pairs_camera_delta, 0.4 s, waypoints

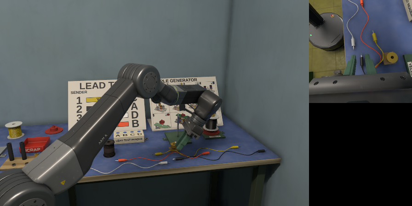R 104 179 1018, -55 81 18, -12 -29 95, 22. Base. Camera 535, 0 -96 -29

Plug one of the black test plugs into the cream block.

position x=+9 y=+6 z=+4 rotation rx=-0.4 ry=+0.9 rz=+1.3 | base forward=+0 left=+0 turn_left=+0.0
